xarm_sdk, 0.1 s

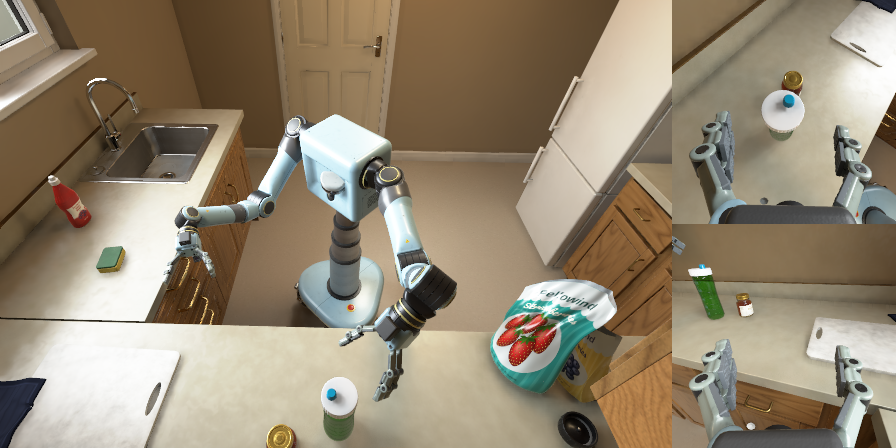R 719 62 150, 47 87 -14, 88 -47 1, 104. L 590 617 271, 69 -12 -71, -17 -99 1, 104. Camera 824 788 973, -49 -51 -71, -73 69 1
right.set_servo_cartesian([719.1, 62.4, 149.8, 176.7, -82.1, 65.1])
right.set_gripper_position(850)
left.set_servo_cartesian([590.3, 616.5, 271.0, 179.4, -44.6, -9.3])
left.set_gripper_position(850)

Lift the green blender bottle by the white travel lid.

right.set_servo_cartesian([718.6, 62.5, 135.3, 177.0, -82.1, 64.9])
left.set_servo_cartesian([589.9, 617.0, 256.4, 179.4, -44.6, -9.3])
